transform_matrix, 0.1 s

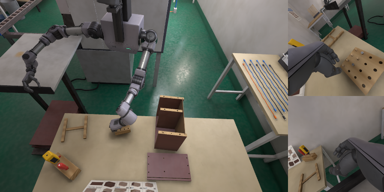R 501 -577 986, 41 77 -50, 88 -47 0, 42, tips 15 18 125, 23 76 126, 5 76 125, -13 76 122, -34 76 109. L 629 107 871, 0 0 -100, -11 99 0, 18, tips 15 -30 125, 22 -63 125, 5 -63 125, -11 -40 66, -27 -38 59. Base. Camera 1047 360 1855, -60 -10 -79, -20 98 3
right matrix: 0.231 0.883 0.409 0.501 0.440 -0.470 0.765 -0.577 0.868 0.004 -0.497 0.986; gripper: 0.042; thumb: 0.015 0.018 0.125; index: 0.023 0.076 0.126; middle: 0.005 0.076 0.125; ring: -0.013 0.076 0.122; little: -0.034 0.076 0.109
left matrix: -0.994 -0.106 0.000 0.629 -0.106 0.994 0.003 0.107 0.000 0.003 -1.000 0.871; gripper: 0.018; thumb: 0.015 -0.030 0.125; index: 0.022 -0.063 0.125; middle: 0.005 -0.063 0.125; ring: -0.011 -0.040 0.066; little: -0.027 -0.038 0.059
base: 0.000 0.000 0.000

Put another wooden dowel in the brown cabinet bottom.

right matrix: 0.231 0.883 0.409 0.501 0.440 -0.470 0.765 -0.577 0.868 0.003 -0.497 0.986; thumb: 0.015 0.018 0.124; middle: 0.005 0.075 0.125; ring: -0.014 0.076 0.122; little: -0.035 0.076 0.109
left matrix: -0.998 -0.057 0.007 0.626 -0.057 0.998 -0.001 0.095 -0.007 -0.002 -1.000 0.852
